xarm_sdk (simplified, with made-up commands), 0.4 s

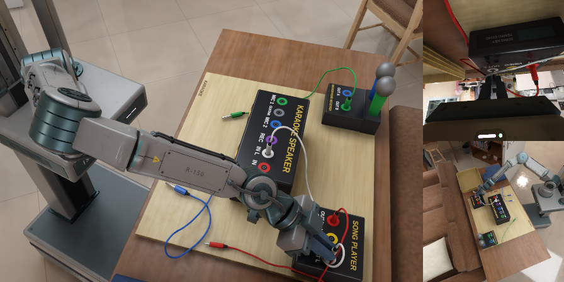R 824 -48 97, 76 11 -63, -15 99 -1, 11. Base. Camera 769 -446 845, -31 55 -77, 87 49 0
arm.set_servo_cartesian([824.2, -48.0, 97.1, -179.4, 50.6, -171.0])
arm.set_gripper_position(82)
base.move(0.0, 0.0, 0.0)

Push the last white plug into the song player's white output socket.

arm.set_servo_cartesian([824.9, -47.4, 77.2, -179.5, 50.3, -171.1])
arm.set_gripper_position(0)
